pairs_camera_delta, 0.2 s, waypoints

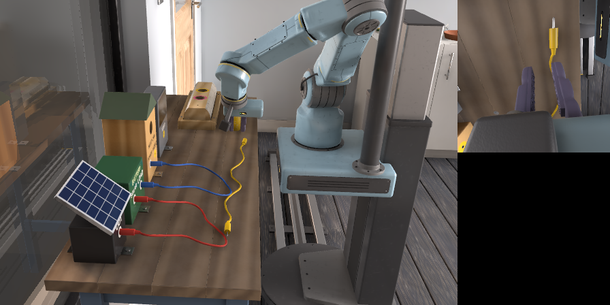R 14 -73 1301, -1 69 72, 100 4 -3, 21. Base. Camera 553, 2 -90 -43

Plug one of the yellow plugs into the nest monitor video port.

position x=+18 y=+2 z=+17 rotation rx=-0.4 ry=+5.6 rz=+2.2 | base forward=+0 left=+0 turn_left=+0.0
